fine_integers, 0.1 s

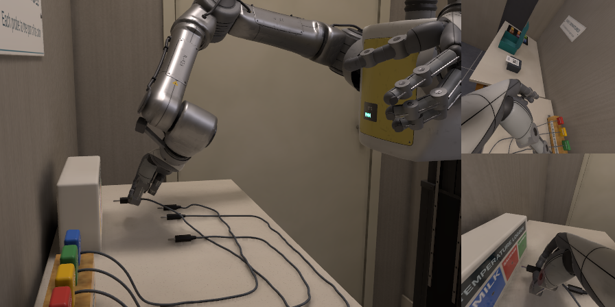R 664 -60 914, 51 -3 -86, -5 -100 0, 1, tips 18 38 122, 19 61 122, 7 49 67, -11 47 60. L 411 452 1185, 91 -19 -36, -4 -93 38, 104, tips 9 10 133, 25 -112 135, 7 -113 135, -11 -113 131. Camera 715 985 1206, -24 -95 -18, -97 24 0
66425,-5982,91388,30140,-687,8237,79,1770,3828,12162,1899,6142,12240,694,4911,6728,-1081,4696,6008,41127,45180,118501,23310,2493,15266,10370,877,986,13311,2492,-11248,13484,652,-11252,13532,-1135,-11326,13128

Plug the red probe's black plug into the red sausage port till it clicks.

67892,-6210,91004,30125,-665,8325,0,1970,5928,11262,2299,4343,11140,695,4916,6739,-1080,4694,6020,41109,45184,118484,23302,2480,15284,10370,877,986,13311,2493,-11249,13484,652,-11251,13532,-1135,-11326,13128
